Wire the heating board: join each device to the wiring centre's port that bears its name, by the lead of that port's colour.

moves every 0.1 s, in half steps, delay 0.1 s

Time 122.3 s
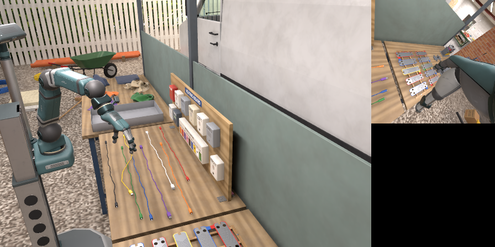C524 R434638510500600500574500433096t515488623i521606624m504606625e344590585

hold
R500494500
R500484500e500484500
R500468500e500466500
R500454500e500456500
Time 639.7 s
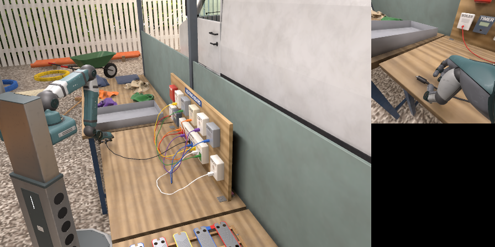C524 R354738717473584547586499551014t517526606i518568608m506543574e352609692

hold
R500500500
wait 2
R497508516502498500500
R493516531502498502500
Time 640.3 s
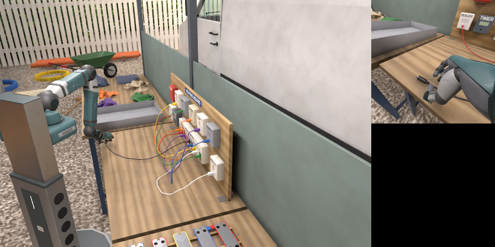C524 R353738717473584547586499551014t517526606i518568608m506543574e352609692

R493524531
R495526522500498502500
R496526511
R497522505
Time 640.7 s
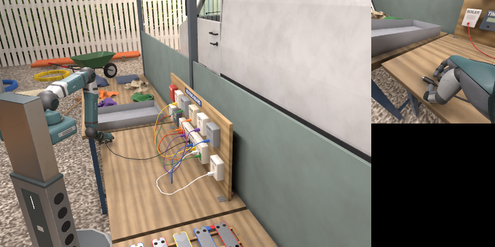C524 R352744723471583547585500553014t517526606i518568608m506543574e350615694

R499514504
hold
R500504500
R500504500500500500500i499499501
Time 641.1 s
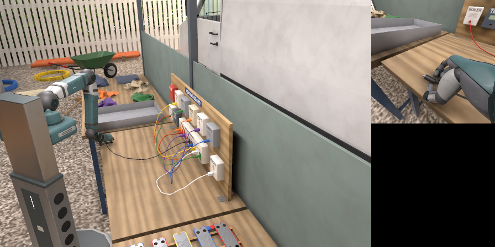C524 R352745724470583547585500553014t518526606i518568607m506543574e349616694

Rt500504501i500495501
R500502500
Rt500504500
R500502500t500503500i501495500
Ri501495500
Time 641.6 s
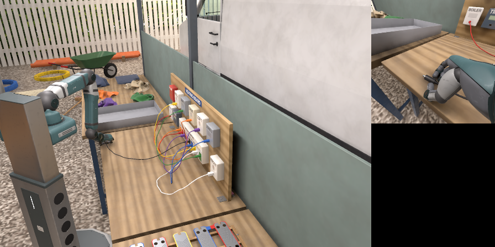C524 R352745724471583547585500553008t518530606i518564608m506543574e349616694

Rt500502500i501495500
Rt499502500i500495500
Rt499503500i500495500
Rt500500499i500498499
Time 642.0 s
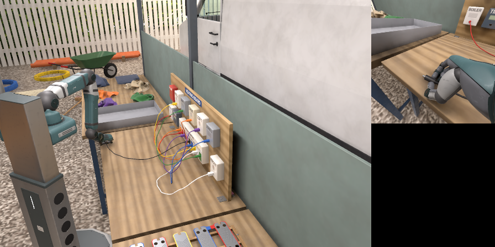C524 R352745724470583547585500553004t518532606i519559608m506543574e349616694

R500502498t501505497i501495496m500500498
R500500498t501510495i502491494m501500497
R500492498t501509496
R500482500t500506498i501494498m500500497
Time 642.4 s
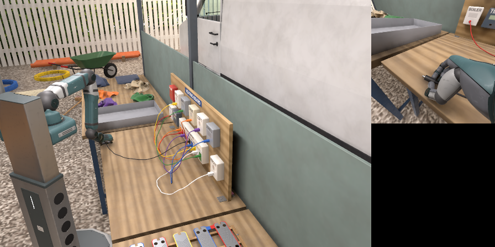C524 R352745724470583547585500553002t518533605i519557607m506543573e350616694

R501470496t500504499i500495498m500500497
R502460492m500500497
R504456491t501504498m500500497
R504460493500500500500m500500497
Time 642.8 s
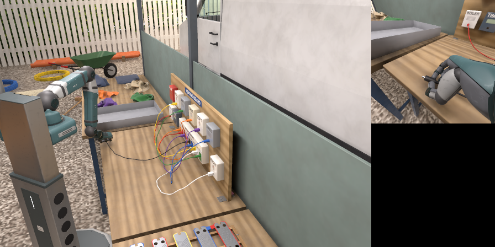C524 R352738723471583547585500553002t517534606i519558608m506543569e350608693

R501476496500500500500
Rm500500497
R500500500
hold
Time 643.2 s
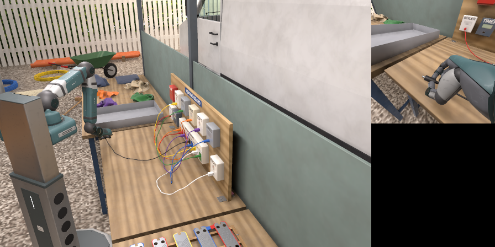C524 R352734722471583547585500552002t518534606i518558608m506543565e350605692

R505496503502502502500m500501498
R526478514502512509500
R552460525503524515500
R573454530504530519500
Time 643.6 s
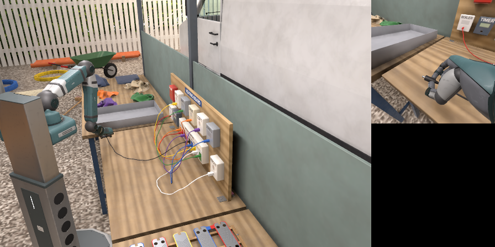C524 R356731724471582550588503547002t518534606i518558608m506544563e350603691

R584454528504532519500
R593456526504534519500
R597456525504534517500i501494497m500501500
R599456523504534517500t500506497i501493496
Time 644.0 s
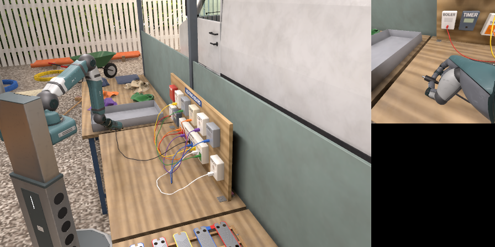C524 R376720732473575561596516522002t518534606i518558608m506544563e358590682

R599456523506532518500t501507497i502492496
R600456521506532518500t501508496i502491495
R600458521506532518500t501509495i502490494
R600456521506532518500t502511495i502489494
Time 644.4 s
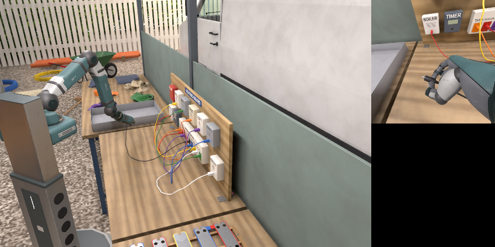C524 R394711736478570568596527503002t518534606i519557608m506545563e361586677

R598456519506532518500
R594456518508532518500
R590458517508532520500
R588458517508532520500
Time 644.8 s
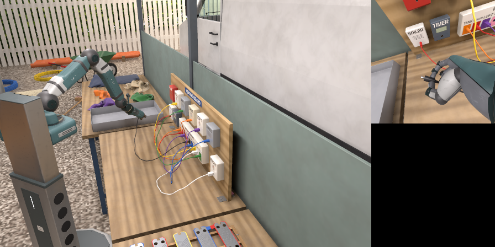C524 R417701742487562577588543480002t517534606i523557608m506545563e366583671

R585458516508532518500
R581458513508532518500
R575458514508532518500
R569460513508532520500
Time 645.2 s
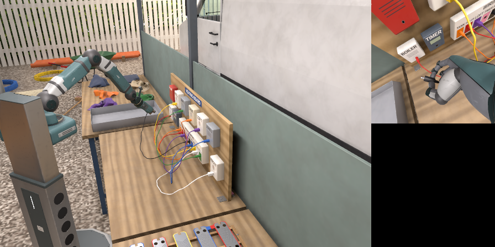C524 R434692746497556583574556464002t517534606i523557608m506545563e369583668

R561460511508532520500
R557460510508532518500
R551462509508532518500t504511494i498489493
R543466509508532520500
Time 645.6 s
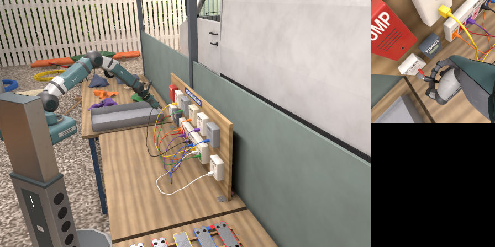C524 R445684749508552585558567454002t517534606i523557608m506545563e371585668

R537468510508532520500
R533470509508532518500
R531472507506530518500i502490494
R533480509506530518500
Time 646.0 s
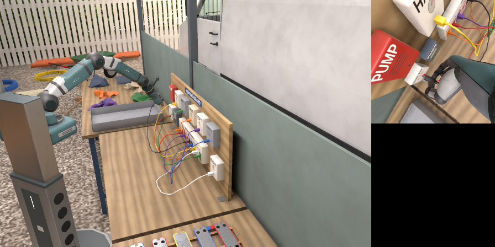C524 R454677751522549585533578447002t519534606i518557608m506545563e373588668

R532488511505528515500t501507497i501493497
R523494507502518511500t501505497i501494497
Rt501507497i501493497
Rt501504498i501495497m500500499
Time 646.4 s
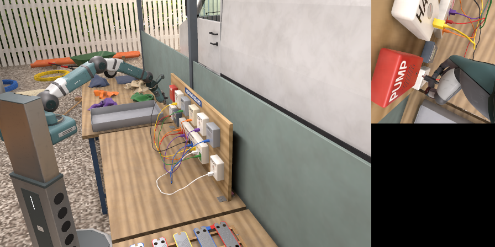C524 R459675752529549582519581445002t519534606i518557608m506545563e375593669

R498500500500500498500
hold
hold
R500498500500500500500
hold
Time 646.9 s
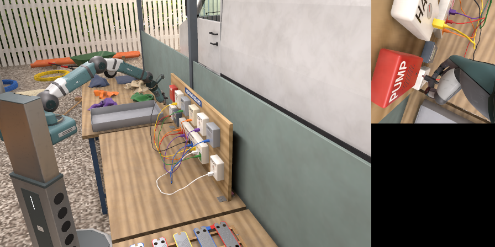C524 R459675752529549582519581445002t519534606i518558608m506545562e375593669

hold
R506502501506498493500
R514502503511498486500
R516500503511500488500
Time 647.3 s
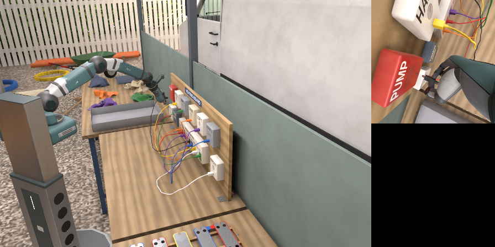C524 R460675753530546584523582447002t519534606i518558608m506545562e375592669

R516500503508500491500
R512502503503500495500
R508502502
R506500501
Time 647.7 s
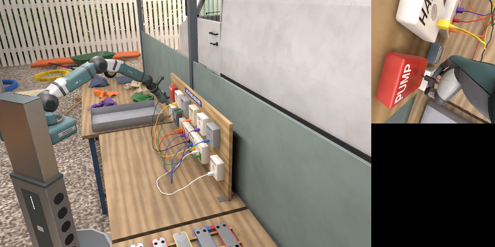C524 R462675753532540586527583451002t519534606i518558608m506545562e376593669

R506498501
R508498502
R507498504t500503498m500500501
R509498504t500505498i501493496
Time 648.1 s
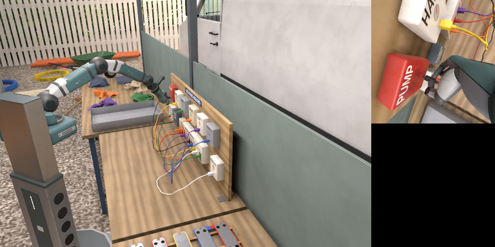C524 R464675754532540586527583451002t519534606i518558608m506545562e376595669

R509498504t500506498i502492496
R510498502t501507497i502491495
Rt501508496i502490494
R505496503t502509496i502489494
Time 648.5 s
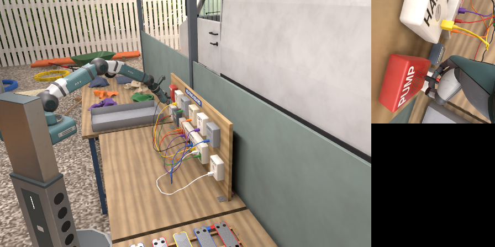C524 R464675754532540586527583451002t518534606i519558608m506545563e377596669

Ri502488493
Rt502509496
hold
hold
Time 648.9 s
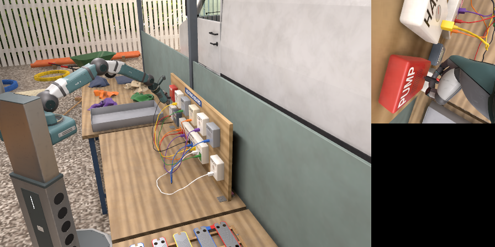C524 R465675754533540586527583451002t518535605i518558608m506545563e377596669

R494496501497500505500
R482496498492500510500
R472496496491500512500
R467496493492500510500
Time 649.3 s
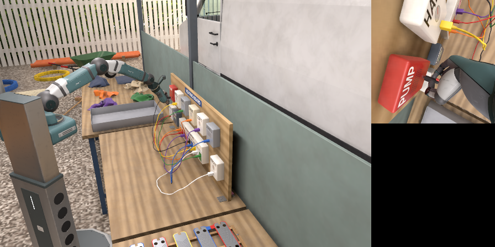C524 R463675753531544584524582448002t519534606i518557608m506545563e377595669

R477498495494500507500t501506497i502492495
Rt500503499i501495497m500500499
R500502500
hold
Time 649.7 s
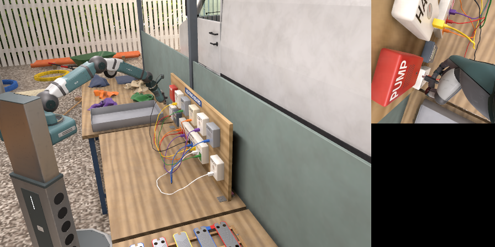C524 R459675752529549583519581445002t519534606i519557608m506545563e375593669

hold
hold
R502500498
hold
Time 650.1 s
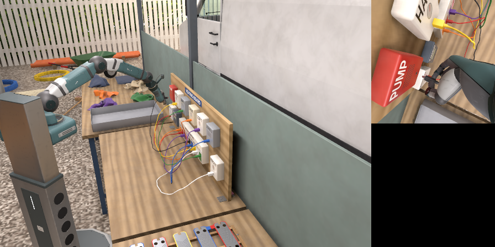C524 R459675752529549583520581445002t518534606i518557608m506545562e375593669

R502500498
hold
R500500498
hold
hold
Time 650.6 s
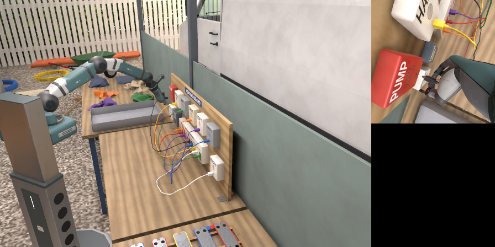C524 R459675752529549582520581445002t518534606i518557608m506545562e375593669

R508500502505502495500
R514500503510502490500
R516500503510502490500
R514500503508502493500
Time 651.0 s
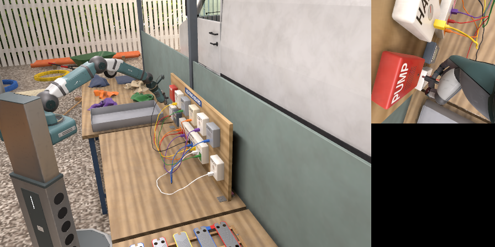C524 R461675752531545584522583448002t518534606i518557608m506545562e376593669

R512500503
R508500502502500498500
R506500501
R504500501500500500500
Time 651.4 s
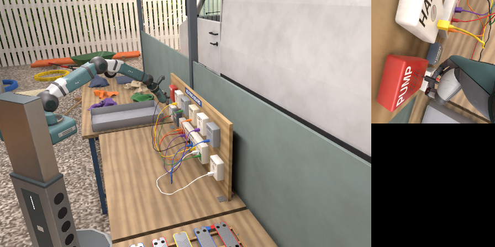C524 R463675753533541585524584451002t518534606i518557608m506545562e376594669

R506498501
R510498502i501494497m500500501
R511498504t501505497i501493496
R511498504t502506497i502492496
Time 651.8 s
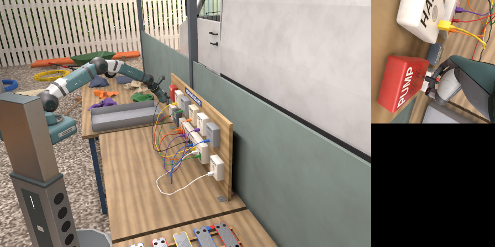C524 R464675753534541585524583450002t517534606i518558608m506545562e377595669

R507498504t501508496i502490495
Rt502508496i502489494
Rt502510495i502488493
hold
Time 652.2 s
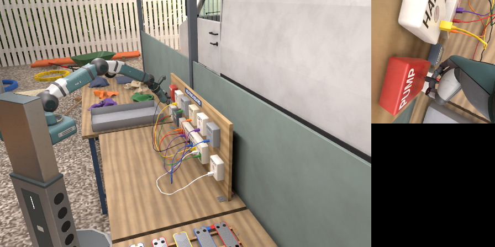C524 R465675753534541585524583450002t517535605i518558608m506545563e377596669

Rt502509496
hold
hold
R507496506t503515492i504483489
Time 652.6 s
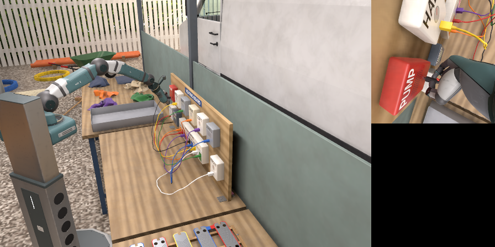C524 R465675753534541585524583450002t517535605i518558608m506545563e377596669

R509494508t504519489i505480486
R512492509t504520488i505478485
R514492509
R516490510
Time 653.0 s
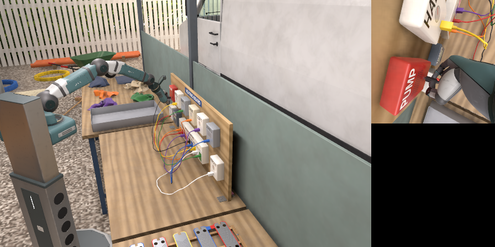C524 R465675754534541585524583450002t517535605i518558608m506545563e377597669

R518490510500498498500t504520489
R521492509
R519490508
R521490509
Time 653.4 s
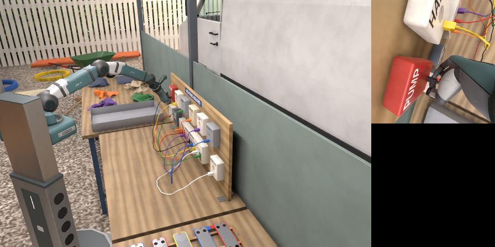C524 R466675754533542584524583449001t516536605i518558608m506545563e378599670

hold
hold
hold
R509494504
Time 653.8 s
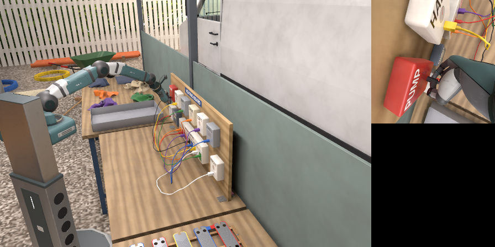C524 R467675754533542584524583449001t515536605i518559608m506545563e378600670

R504496501
R500498500
R497500497t505520488
R496500499
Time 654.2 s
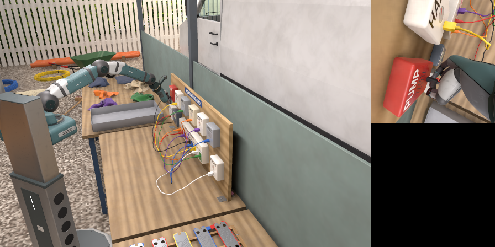C524 R467675754534541585524583450001t515535605i518558609m506545563e378598670

R496500501
hold
hold
R498498500t502511494i502488493
R497498497t499500500i500499500
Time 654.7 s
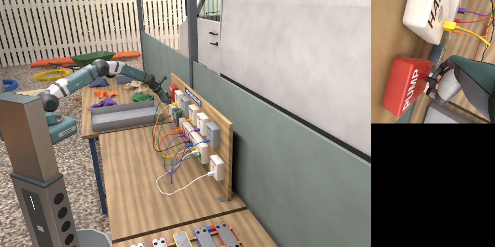C524 R466675754533541585524583450001t516535606i518558609m506545563e378598669

Rt500498500i500502500
Rt500496500i500504499
Rt499490500i499510499m500499503
R498498498t500489500i499511498m500499507
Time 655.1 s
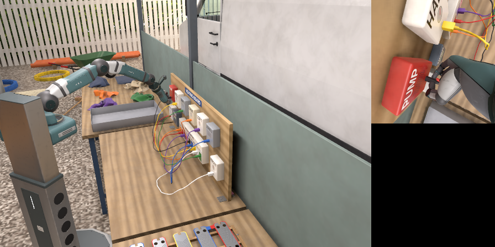C524 R466675754533541585525583450006t516532606i518561609m506545563e377597669

R493490484t501495500i499507499m500498507
R487482466500502500500i500501499m500499507
R469470453500502498500t501502500m500500505
R453462443503500497500
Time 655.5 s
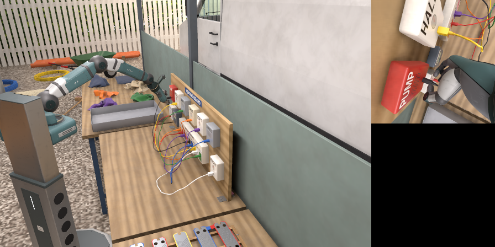C524 R463672749534541585525583450016t517525606i517569607m506543571e376592668

R437458440503498495500
R429456440501496494500m500500501
R424456443502494492500
R422458444502494492500
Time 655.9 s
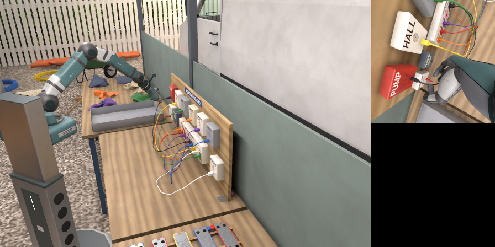C524 R450663737534537586529583452015t517526606i517568607m506544574e368573659

R419458448502492492500
R417458450502492492500
R416458451502492492500
R416458453500490492500
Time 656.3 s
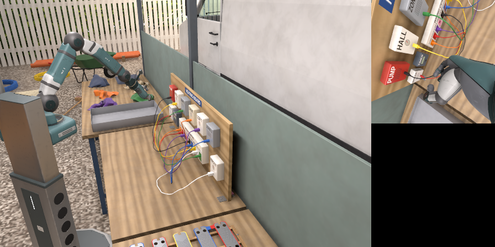C524 R431653724532533589538582456015t517526606i517568607m506543574e352554646

R418458454500488490500
R418458454500488490500
R418456452498488489500
R421456450496486491500
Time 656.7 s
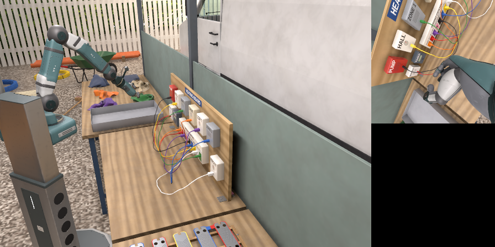C524 R416645715528531591546579459015t517526606i517568607m506543574e341547637

R423458449497490493500
R429462448498494498500
R456476468
hold
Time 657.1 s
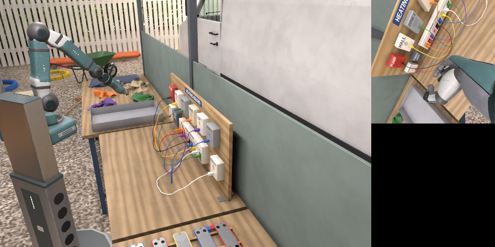C524 R400636703524531592552576461015t517526606i517568607m506543574e323541620

R501500504
hold
hold
hold
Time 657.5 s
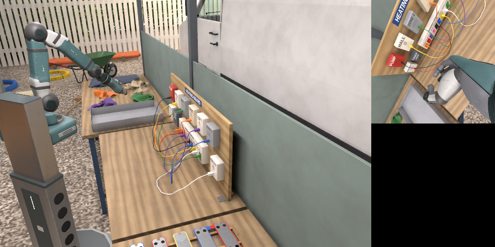C524 R400637703523532592552576461015t517526606i517568607m506543574e323541620

R500498502
R498498502
hold
hold
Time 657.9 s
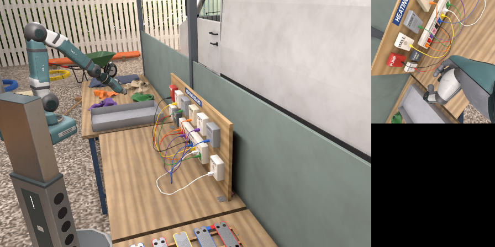C524 R399636703523532592552576461015t517526606i517568607m506543574e322541619

hold
hold
R500500502 B500500502
B500500511
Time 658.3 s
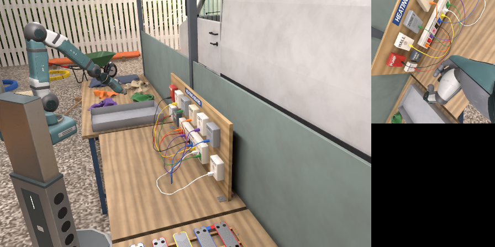C524 R399636703523532592552576461015t517526606i517568607m506543574e322541619

B500500525
B500500539
B500500550
R498500500500498500500 B500500560
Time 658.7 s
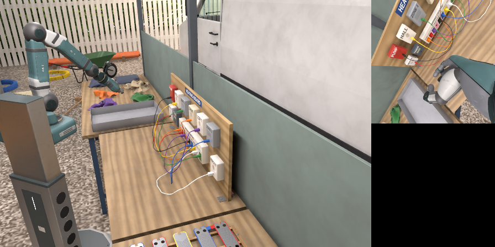C524 R388636712514532594555576466015t517526606i517568607m506543574e321541621

R498500502 B500500568
B500500574
B500500577
B500500578
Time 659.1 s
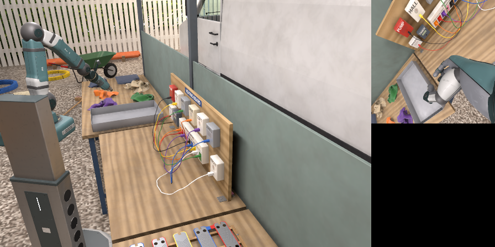C524 R363636726493532595561576479015t517526606i517568607m506543574e316541622

B500500577
B500500574
B500500567
R500500500500500500500 B500500559
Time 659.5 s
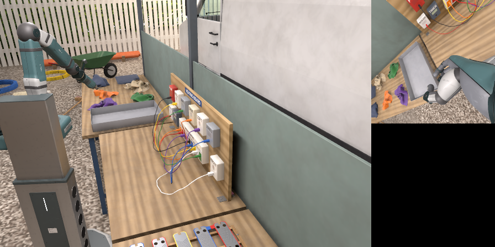C524 R338636733475532591564576491015t517526606i517568607m506543574e313541623

B500500549
B500500537
R502500500 B500500524
B500500512
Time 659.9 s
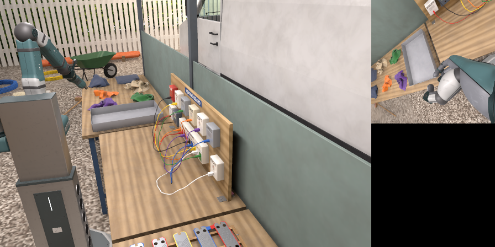C524 R320636736463532587565576500015t517526606i517568607m506543574e310541623

R502500500 B497500503
B491500499
B483500499
B476500499
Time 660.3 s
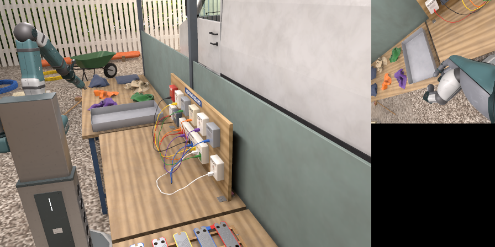C524 R320637734462532587565576501015t517526606i517568607m506543574e310541621

R501498496 B468500499
B461500499
B455500500
B449500500
